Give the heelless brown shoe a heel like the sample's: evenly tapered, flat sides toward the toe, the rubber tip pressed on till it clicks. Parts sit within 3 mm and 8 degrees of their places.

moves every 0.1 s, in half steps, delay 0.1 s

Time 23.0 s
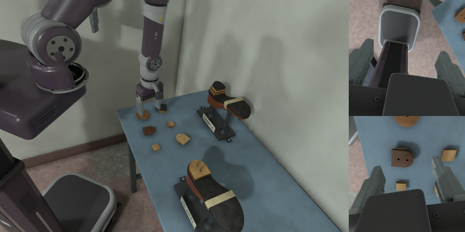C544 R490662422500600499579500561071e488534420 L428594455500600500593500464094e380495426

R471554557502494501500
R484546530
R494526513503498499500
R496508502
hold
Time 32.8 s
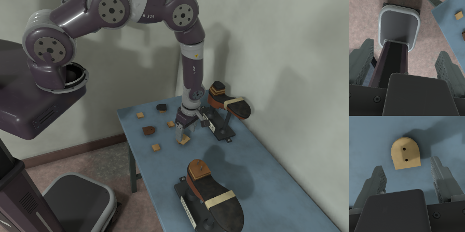C544 R530674402500600500569500572068e509550395 L428594455500600500593500464094e380495426

R498530499
R499536497
R499532497
R498520499
R497506501500500500478
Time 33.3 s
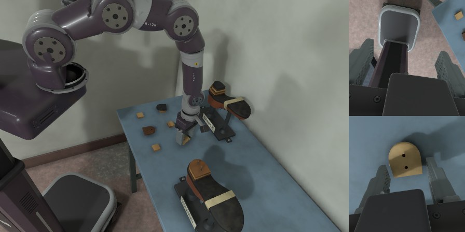C544 R530681401500600500569500573056e510557395 L428594455500600500593500464094e380495426

hold
hold
hold
R498494499
R498476496
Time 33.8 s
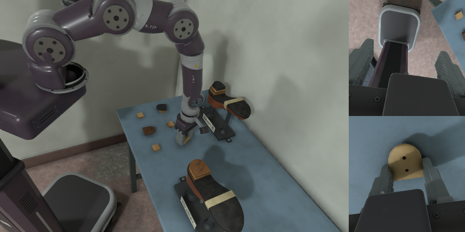C544 R530683402500600500569500573045e510558395 L428594455500600500593500464094e380495426

R497454493
R497426479500504500500
R499406463500508500500
R501396445500512500500
R502396433501516503500
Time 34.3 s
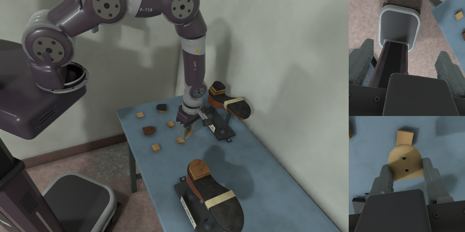C544 R531666396501600500572499570045e508544391 L428594455500600500593500464094e380495426

R501398428501518503500
R502400426499518502500
R503406422499518502500
R503412415499518502500
R504432401499516502500
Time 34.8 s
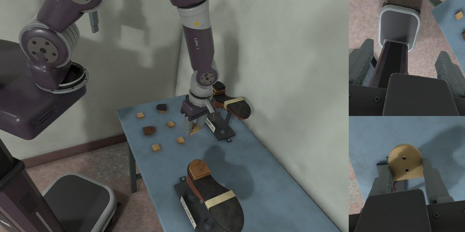C544 R532640376501600501582499557045e500521376 L428594455500600500593500464094e380495426

R505454390499516502500
R507482384499518502500
R508502389497516501500
R505510411497512501500
R501508438498508499500
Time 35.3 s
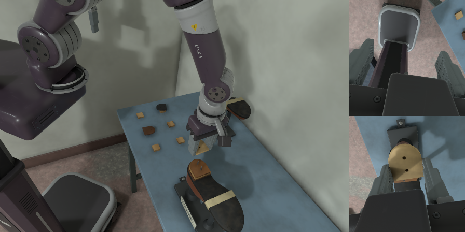C544 R535633348500600501589500545045e496517359 L428594455500600500593500464094e380495426

R500504468
R500500490498502499500
hold
R497498501
R498500499
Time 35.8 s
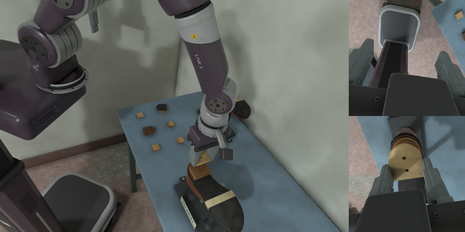C544 R535634342500600500591500542045e496519354 L428594455500600500593500464094e380495426

R501502491
R506506485
R505512486
R503516492
R499516497
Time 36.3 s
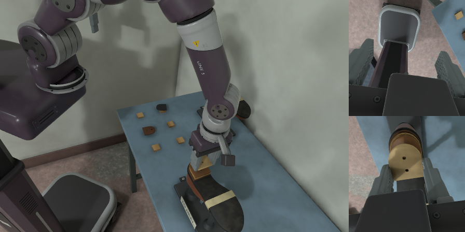C544 R536636340500600500591500542045e497521353 L428594455500600500593500464094e380495426

R498514499
R497512501
R497512501
R500508500
hold
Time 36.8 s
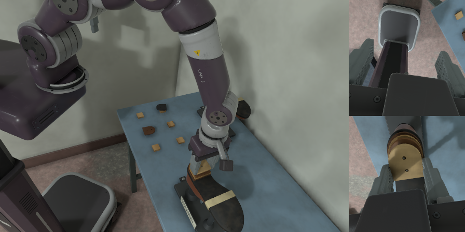C544 R536640340500600500591500542045e499524352 L428594455500600500593500464094e380495426

hold
R499506502
R499514502
R500514500
R500506500500500500513
hold
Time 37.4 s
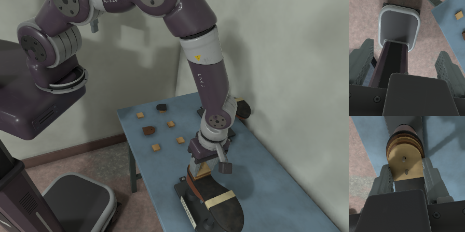C544 R536643340500600500591500542045e500526351 L428594455500600500593500464094e380495426

hold
hold
R496494499
R493478503
R489460512500500500506
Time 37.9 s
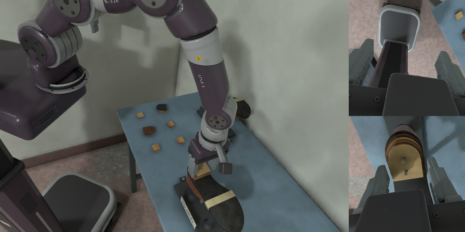C544 R537643340500600500591500542058e500526351 L428594455500600500593500464094e380495426

R472454541500506500500
R453464572500516500500e481450543 Le502502501
R440492592499534502500
R435522599499550502500
R435542599502562501500
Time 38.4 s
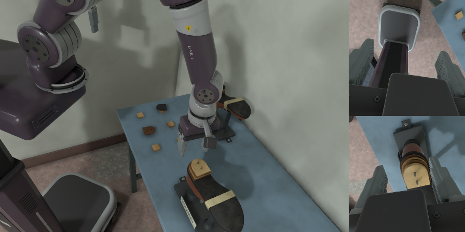C544 R528635353501600499595500530064e495515360 L427594455500600501593500464094e380495426

R438550598502568501500
R436554597502570501500
R435554596500572500500
R436554594500572500500
R439554594500572500500e505550595
